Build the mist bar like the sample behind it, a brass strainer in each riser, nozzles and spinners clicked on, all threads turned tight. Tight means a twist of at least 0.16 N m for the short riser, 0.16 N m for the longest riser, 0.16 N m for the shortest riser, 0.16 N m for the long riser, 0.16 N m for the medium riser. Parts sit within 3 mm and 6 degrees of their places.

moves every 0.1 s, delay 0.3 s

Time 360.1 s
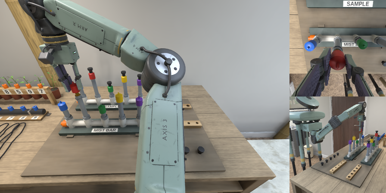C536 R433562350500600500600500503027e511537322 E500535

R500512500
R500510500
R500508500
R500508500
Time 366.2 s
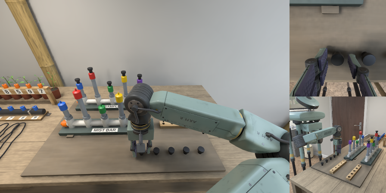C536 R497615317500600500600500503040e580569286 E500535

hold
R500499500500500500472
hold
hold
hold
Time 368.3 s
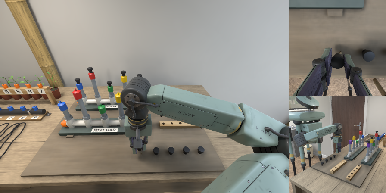C536 R494608318500600500600500503022e578564289 E500535

R439471511e446480541
R440474512e444489540
R439474513e440491537
R440474514e439495532
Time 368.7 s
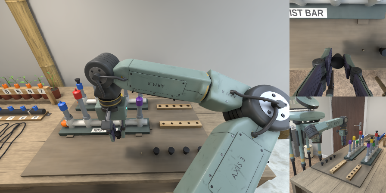C536 R472594321501600500600499503022e559548304 E500535

R440475516
R440476519
R442476525
R447478531
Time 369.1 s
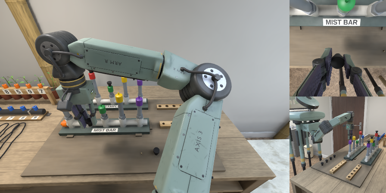C536 R447582327501600499600499503022e534544320 E500535

R457484537
R468491539
R479500532
R487507522
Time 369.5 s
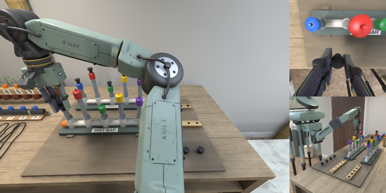C536 R423572336501600499600499503022e507540324 E500535

R495510512
R499510505
R501506501
hold
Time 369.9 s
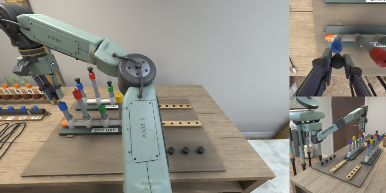C536 R412571348500600499600500503022e494541325 E500535

hold
hold
R500504500
R500508500
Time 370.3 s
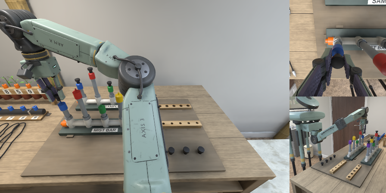C536 R412573350500600500600500503022e494542326 E500535

R500509500
R500508500
R500507500
R500507500
R500508501
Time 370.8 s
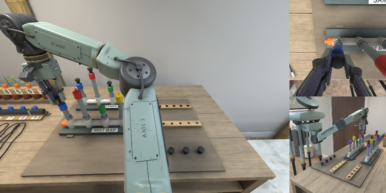C536 R412576349500600500600500503022e495543326 E500535

R500511501
R500514501
R500516501
hold
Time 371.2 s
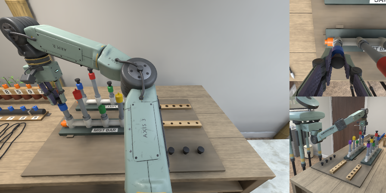C536 R412577350500600500600500503022e495544327 E500535

hold
R500509501
R500503501
R500500501
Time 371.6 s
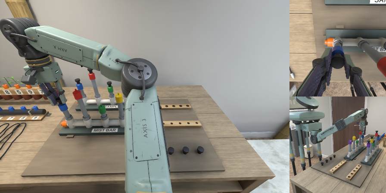C536 R412577350499600501600501503022e495545327 E500535

R500498501
hold
hold
R500500500
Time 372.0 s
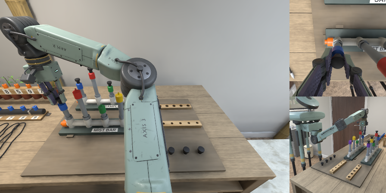C536 R412577350500600500600500503022e495544327 E500535

hold
hold
hold
R500500500500500500514
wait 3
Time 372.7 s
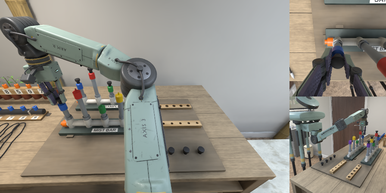C536 R412577350500600500600500503022e495544327 E500535

hold
hold
hold
R500494500
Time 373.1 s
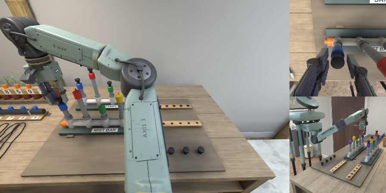C536 R412577350500600500600500503036e495544327 E500535

R500485500500500500503
R502475497
R505470492
R514478480
R523492467
R536507462
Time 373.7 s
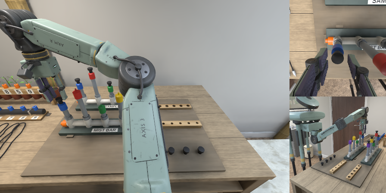C536 R412571349500600500600500503039e494542325 E500535

R548517463
R557525470
R560527478
R563528483
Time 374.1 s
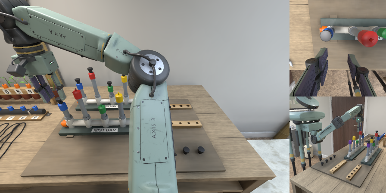C536 R421567338500600501600500503039e504538323 E500535

R565528486e565523484
R566529488e564526479
R564529489e562529474
R564529490e561521461
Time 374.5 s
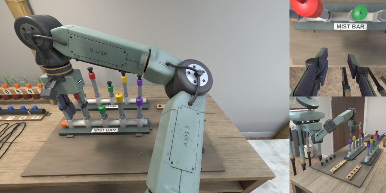C536 R449579327500600501600500503039e538547319 E500535

R563529491e559514450
R564529490e556512441
R564529490e550510434
R558526491e540513438
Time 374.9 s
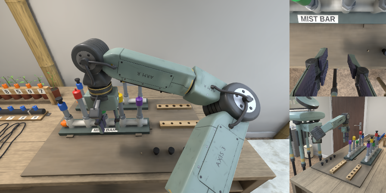C536 R475590323499600500600501503039e564556303 E500535

R551523492e529508441
R541520494e520506451
R530516496e513507466
R516512498
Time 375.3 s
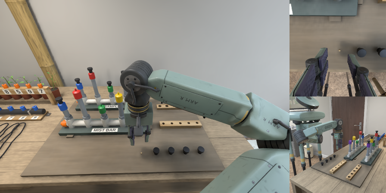C536 R498601319499600500600501503039e579560284 E500535

R507510499
R501505500
hold
hold
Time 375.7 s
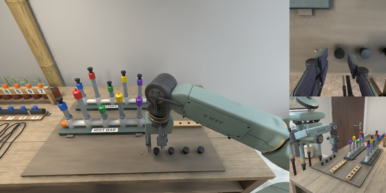C536 R511608317499600500600501503039e585564268 E500535

R500500500
hold
R500504500
R500508500
R500514500
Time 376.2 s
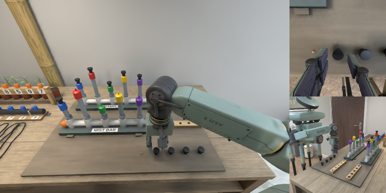C536 R512609317500600500600500503039e586565268 E500535

R500517500
R500516500
R501510500
R500505500
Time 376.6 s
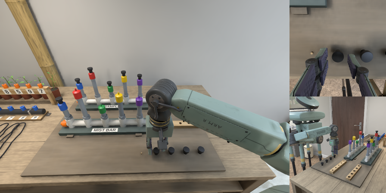C536 R512612317500600500600500503039e586566268 E500535

hold
R500500500
R500500500500500500473
hold
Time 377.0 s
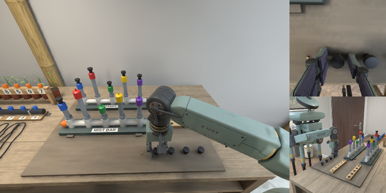C536 R512617317500600500600500503039e586569268 E500535

R500500500
hold
hold
hold
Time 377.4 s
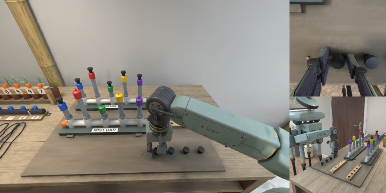C536 R512617317500600500600500503032e586569268 E500535

hold
hold
hold
hold
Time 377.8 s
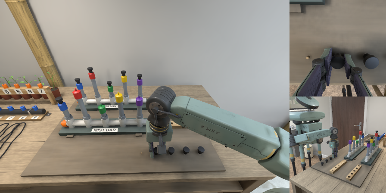C536 R512617317500600500600500503023e586569268 E500535

hold
hold
R500493500
R500484500
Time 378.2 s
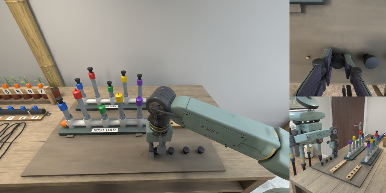C536 R512617317500600500600500503022e586569268 E500535

R497470501
R493459502
R481449504500500500500e485465516
R469445506e477456524
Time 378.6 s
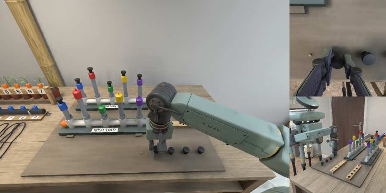C536 R512613317500600500600500503022e586568268 E500535

R457447508
R450454510
R444461511e459470547
R440465512e455484556
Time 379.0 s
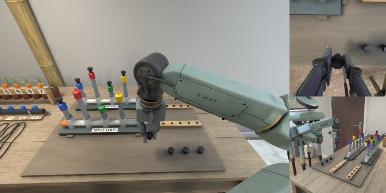C536 R502592319500600500600500503022e580554274 E500535

R438468513e449489556
R438471514e444492552
R438472516e441489542
R439472519e437493539
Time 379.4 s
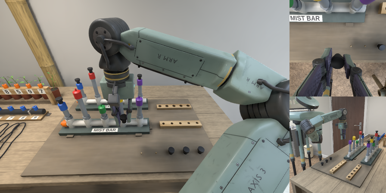C536 R479575324500600500600500503022e563541293 E500535

R441473525e436492531
R444476530
R453480536
R464486539
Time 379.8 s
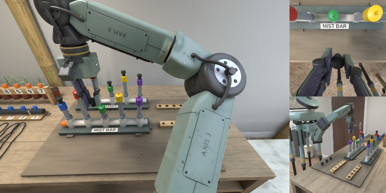C536 R454563331500600499600500503022e538537312 E500535

R476495534
R484502525
R492507513
R498508505
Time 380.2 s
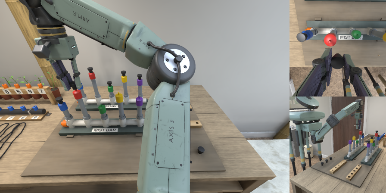C536 R436556345500600499600500503022e515534319 E500535

R500505501
hold
hold
R500505500
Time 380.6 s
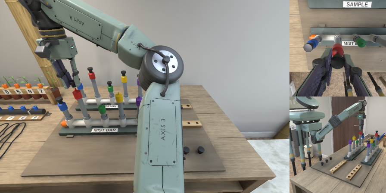C536 R433558350500600500600500503022e509535321 E500535

R500509500
R500510501
R500508501
R500507500
R500507500
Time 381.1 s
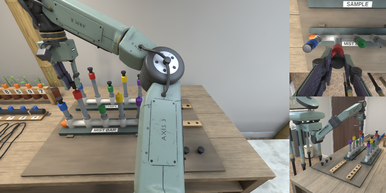C536 R433560350500600500600500503022e510536322 E500535

R500508500
R500511501
R500513501
R500516501
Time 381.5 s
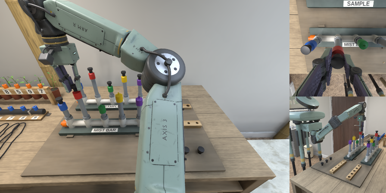C536 R432562350500600501600500503022e511538322 E500535

hold
hold
R500510501
R500503501
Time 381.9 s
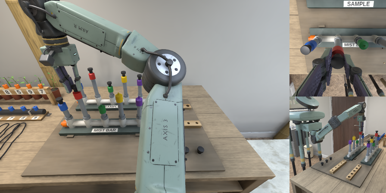C536 R432563350499600501600501503022e511538323 E500535

R500500501
R500498501
R500498500
hold
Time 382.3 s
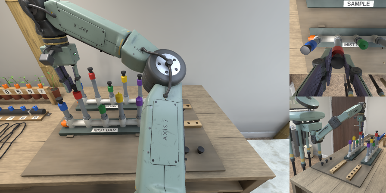C536 R433562350500600500600500503022e511538322 E500535

hold
R500498500500500500514
hold
hold
hold
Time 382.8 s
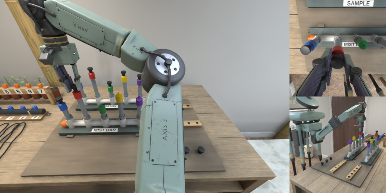C536 R433562350500600500600500503022e511537322 E500535

hold
hold
R500497500
R500491500
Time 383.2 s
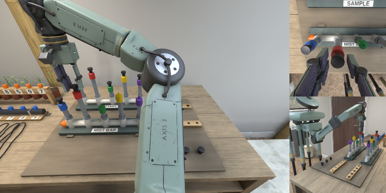C536 R433562350500600500600500503036e510537322 E500535

R500485497500500500503
R501483491
R503485479
R506492464
R513498454e523498494
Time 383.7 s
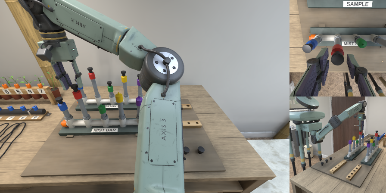C536 R433558350500600500600500503036e509536321 E500535

R522503452
R536506459
R551508468
R562510477499500500500
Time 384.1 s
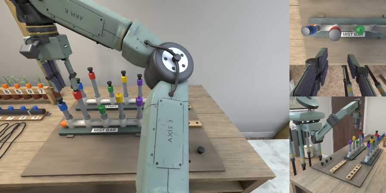C536 R435554336500600500600500503039e515533319 E500535

R565510486
R566511491e558520477
R568511494e560516465
R569511496e558512455
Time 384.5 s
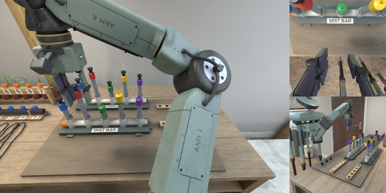C536 R454557322499600501600501503039e535537314 E500535

R569512497e554512448
R567515497e548514445
R565521497e542519446
R560529498e536517442
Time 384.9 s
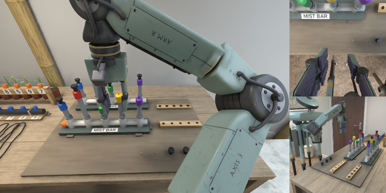C536 R485562320499600501600501503039e565546296 E500535

R556539498e530510433
R546547498e521506435
R535555498e514508446
R525558499e510512461
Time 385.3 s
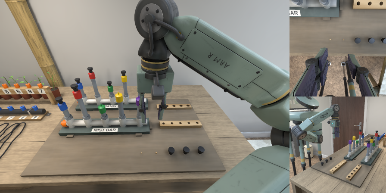C536 R509570319499600500600501503039e578552278 E500535

R515553499e508517478
R508544499e507519490
R503533500e505515496
R501522500e503510498
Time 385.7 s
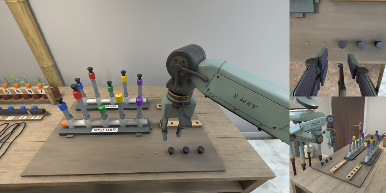C536 R524592318499600500600501503039e585556256 E500535

R500514500
R500507500
R500503500
hold
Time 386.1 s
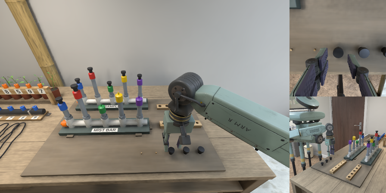C536 R526607318500600500600500503039e587562253 E500535

hold
R500504500
R501509500
R501515501
R500517501
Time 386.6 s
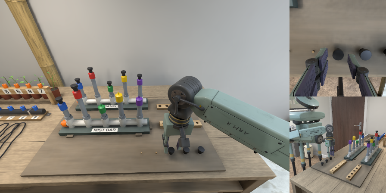C536 R526609318500600500600500503039e588563253 E500535

R500514500
R500509500
R500504500
hold
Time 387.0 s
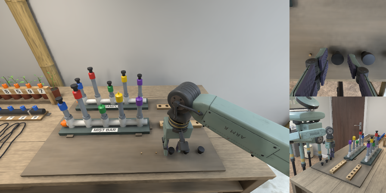C536 R527614318500600500600500503039e588566253 E500535

hold
R500500500500500500473
hold
hold
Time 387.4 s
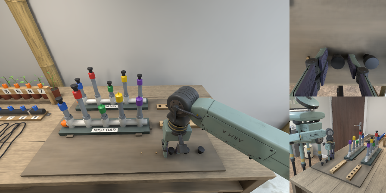C536 R527617318500600500600500503039e589567253 E500535

hold
hold
hold
hold
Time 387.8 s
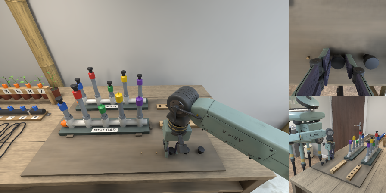C536 R527617318500600500600500503025e589567253 E500535

hold
hold
hold
hold
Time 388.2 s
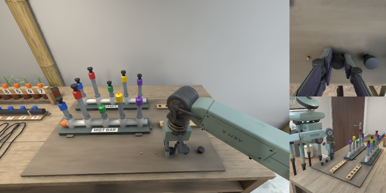C536 R527617318500600500600500503023e589567253 E500535

hold
R500493500
R499485500
R493475501
